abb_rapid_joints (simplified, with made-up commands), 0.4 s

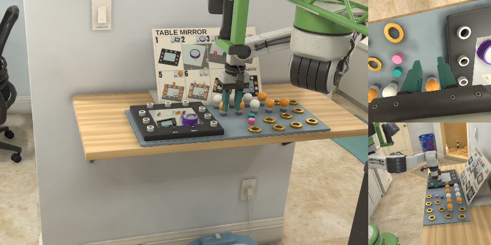R joints 50 97 -105 129 86 -74 79, 756 31 78, 0 0 -100, 0 100 0, 32. Torso joints 418. Base. Camera -710 668 730, 87 -28 -41, -28 -96 5
MoveAbsJ [50.1,96.6,-104.6,129.5,85.7,-74.5,78.9], v10, fine, tool0;
g_MoveTo 32.3;
Set_torso [417.8];
Set_base [0.0,0.0,0.0];

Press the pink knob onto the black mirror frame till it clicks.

MoveAbsJ [59.5,95.8,-108.2,129.6,82.6,-72.3,70.1], v200, fine, tool0;
Set_base [0.0,0.1,0.0];
